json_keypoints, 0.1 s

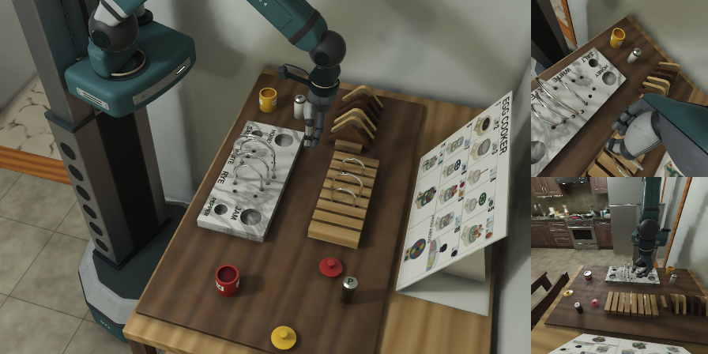R 567 85 160, 18 -57 -80, -26 76 -60, 18, tips 16 31 124, 21 63 126, 4 63 125. Base. Camera 1046 -739 1066, -40 55 -73, 81 59 0
{"arm": {"points": [544.7, 153.3, 256.3, 571.6, 70.3, 171.8, 561.9, 98.7, 149.2], "thumb": [15.5, 30.6, 124.2], "index": [20.8, 63.3, 125.7], "middle": [3.9, 63.1, 125.2]}, "base": [0.0, 0.0, 0.000]}

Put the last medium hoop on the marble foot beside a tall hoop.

{"arm": {"points": [594.2, 164.3, 245.7, 621.8, 81.4, 161.3, 612.1, 110.2, 138.4], "thumb": [15.4, 30.6, 124.1], "index": [20.9, 63.7, 126.1], "middle": [3.9, 63.0, 124.8]}, "base": [0.1, 0.0, 0.000]}
